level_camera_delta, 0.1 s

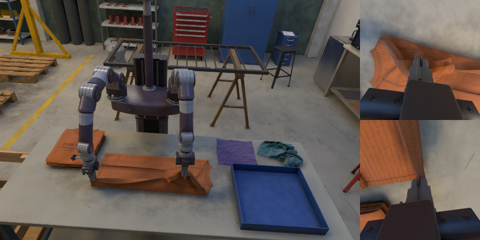R -430 1056 891, 1 100 0, -5 0 -100, 5. L 68 961 862, 1 99 -11, -100 1 -2, 4. Base. Camera 1952, 3 58 81, 100 -5 0

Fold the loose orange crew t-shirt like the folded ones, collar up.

R501501509500500500501 L502505535507500500502 B500500500
